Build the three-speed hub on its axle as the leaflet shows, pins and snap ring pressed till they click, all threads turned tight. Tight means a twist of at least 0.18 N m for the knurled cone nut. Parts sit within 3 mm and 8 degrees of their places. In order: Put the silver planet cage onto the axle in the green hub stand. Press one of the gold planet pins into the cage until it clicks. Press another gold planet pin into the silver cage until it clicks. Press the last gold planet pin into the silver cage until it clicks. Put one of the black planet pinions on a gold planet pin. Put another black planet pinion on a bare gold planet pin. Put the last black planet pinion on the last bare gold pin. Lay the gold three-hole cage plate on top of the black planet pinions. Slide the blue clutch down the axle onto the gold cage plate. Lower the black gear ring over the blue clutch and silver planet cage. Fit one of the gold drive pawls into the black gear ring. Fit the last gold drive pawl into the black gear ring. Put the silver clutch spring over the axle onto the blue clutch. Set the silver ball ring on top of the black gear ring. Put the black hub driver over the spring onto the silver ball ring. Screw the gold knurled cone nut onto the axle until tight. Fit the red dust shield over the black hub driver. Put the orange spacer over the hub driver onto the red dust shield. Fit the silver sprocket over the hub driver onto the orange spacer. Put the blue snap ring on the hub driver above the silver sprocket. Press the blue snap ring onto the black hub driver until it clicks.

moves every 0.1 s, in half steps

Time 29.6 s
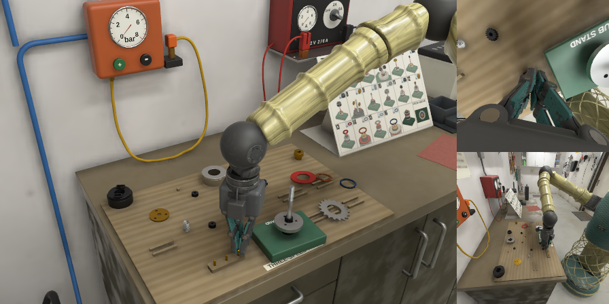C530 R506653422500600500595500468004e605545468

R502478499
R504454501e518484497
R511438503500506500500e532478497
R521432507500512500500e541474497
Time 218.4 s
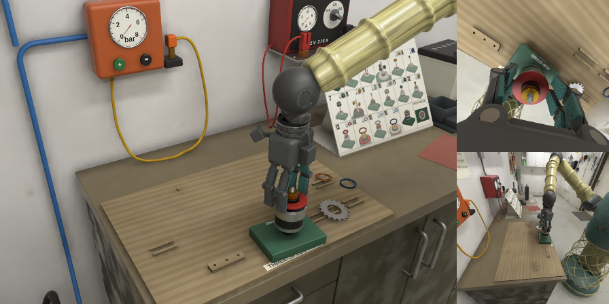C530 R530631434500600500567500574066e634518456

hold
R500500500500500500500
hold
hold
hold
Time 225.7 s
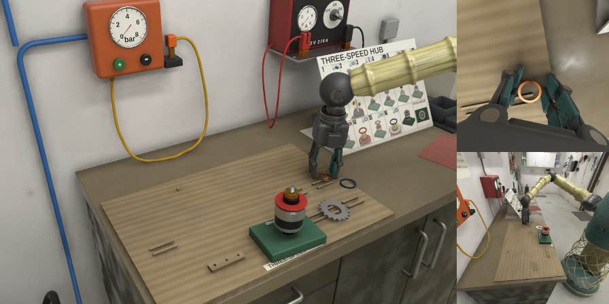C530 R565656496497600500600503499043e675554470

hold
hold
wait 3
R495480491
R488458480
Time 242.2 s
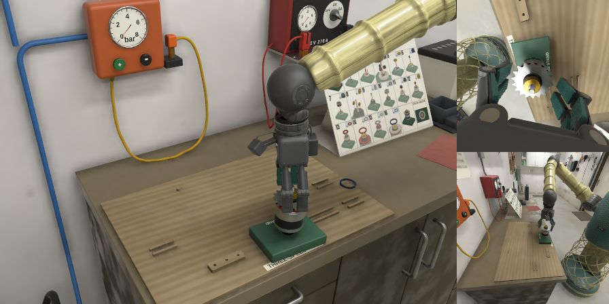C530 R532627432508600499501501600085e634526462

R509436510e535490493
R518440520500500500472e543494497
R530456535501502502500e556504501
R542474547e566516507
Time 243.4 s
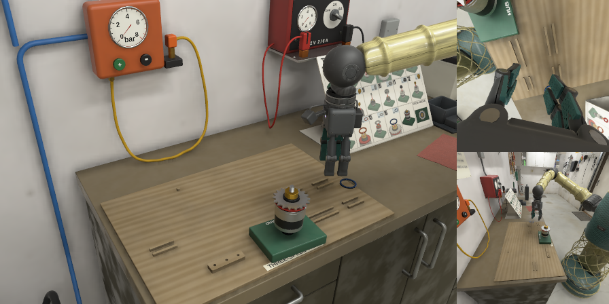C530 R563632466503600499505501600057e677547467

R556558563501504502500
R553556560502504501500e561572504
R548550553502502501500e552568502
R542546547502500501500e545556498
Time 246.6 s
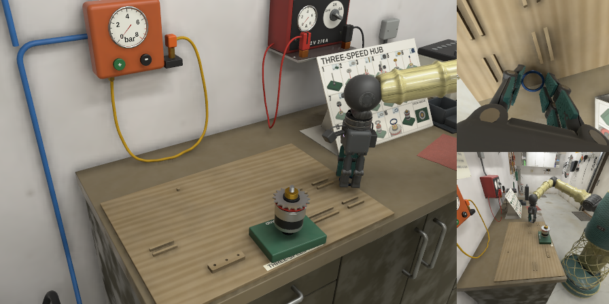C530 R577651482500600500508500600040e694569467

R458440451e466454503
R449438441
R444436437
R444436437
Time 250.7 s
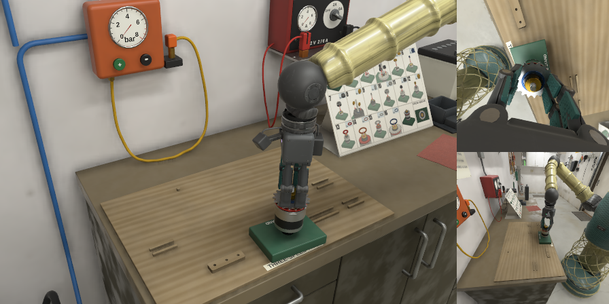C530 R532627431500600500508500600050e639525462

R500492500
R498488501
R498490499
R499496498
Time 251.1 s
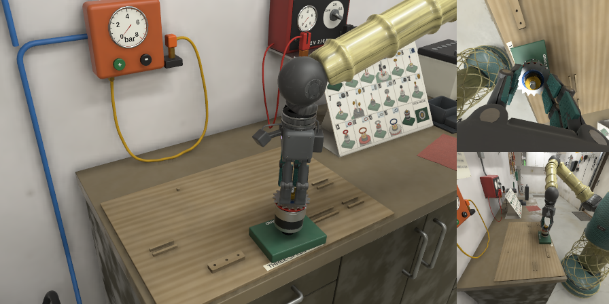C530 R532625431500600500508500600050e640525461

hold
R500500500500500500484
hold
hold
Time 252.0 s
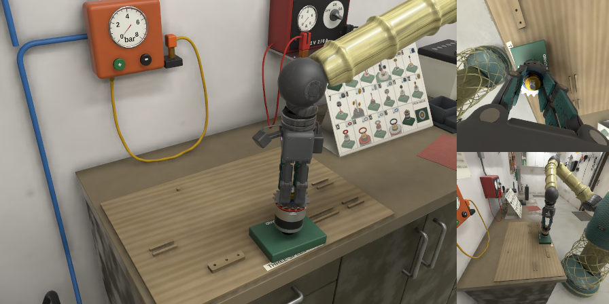C530 R532626431500600500508500600034e640526462

hold
R499512498
R499520498
R500522500
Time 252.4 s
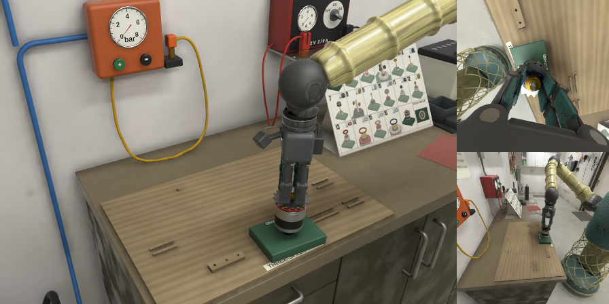C530 R532627431499600501508499600035e639526462

R500520500499500498497
R500520500499500498508
hold
R500520500500500500490
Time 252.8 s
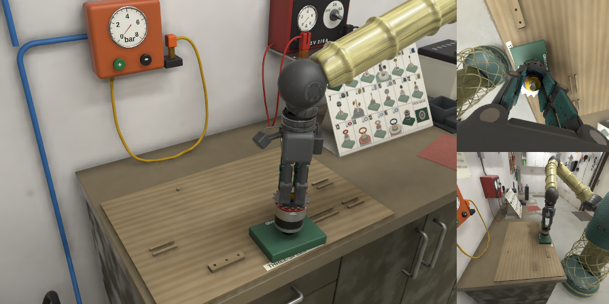C530 R532627431500600501508499600034e639526462

R500520500500500500490
R500520500498500499490
R500522500498500499504
hold
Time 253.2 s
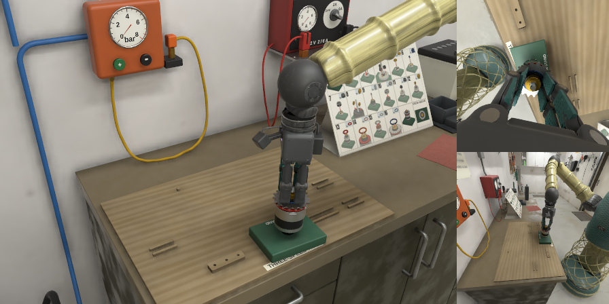C530 R532627431500600501508499600034e639525461

hold
hold
R500508500500500500506
R500498500
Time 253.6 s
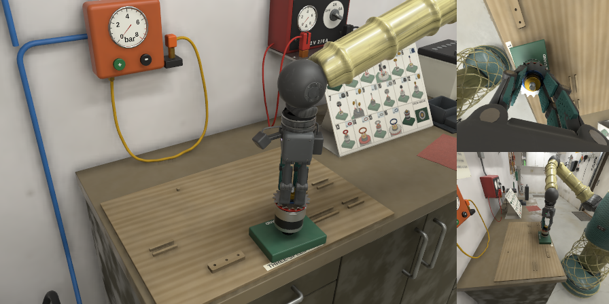C530 R532627431500600501508499600040e639525461

R499494498
hold
hold
hold
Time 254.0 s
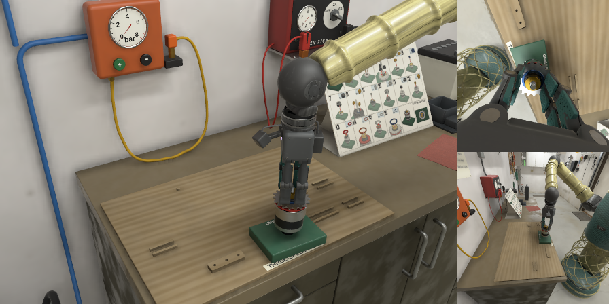C530 R532626431500600500508500600041e640525461

R500474500e510498499
R499446502e517492493
R489430513e512486491
R476430527e501486489
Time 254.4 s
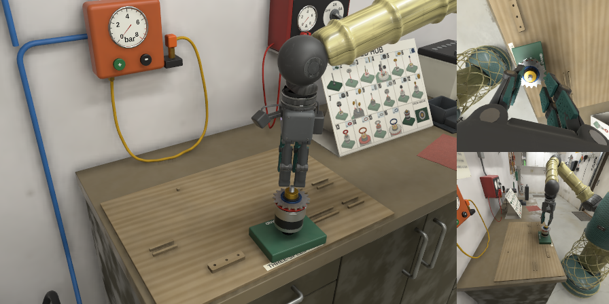C530 R530614433500600501508500600041e642523460

R462438543e490490492
R458450551e478494496
R463462545e477496498
R470472535
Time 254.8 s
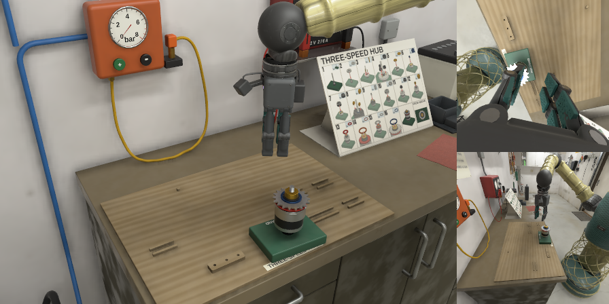C530 R523605443500600500508500600041e639522459

R484484519
R495494505500500500500
R500500500
hold
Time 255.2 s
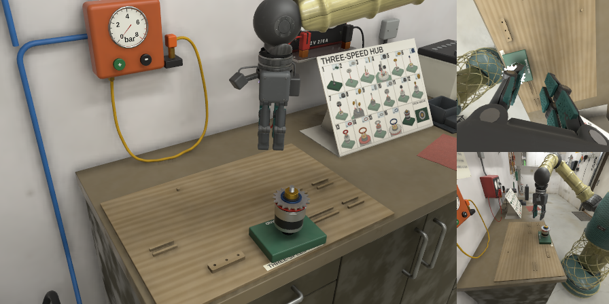C530 R521603445500600500508500600041e638522459

hold
hold
hold
hold
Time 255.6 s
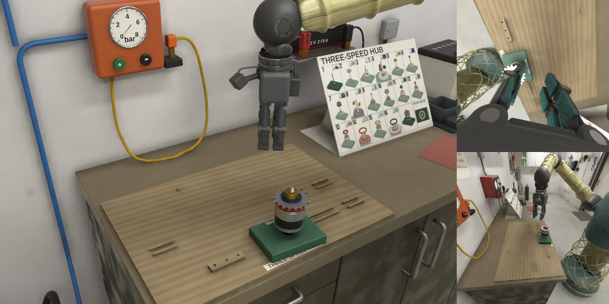C530 R521603445500600500508500600041e638521459

hold
hold
hold
hold
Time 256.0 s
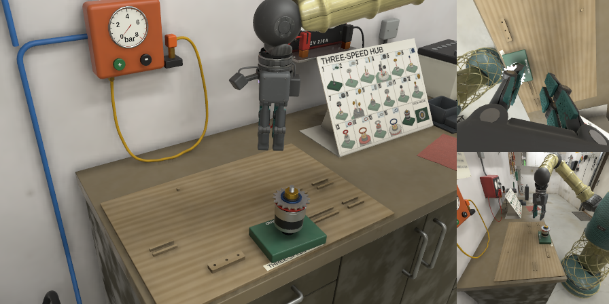C530 R521603445500600500508500600041e638521459

done
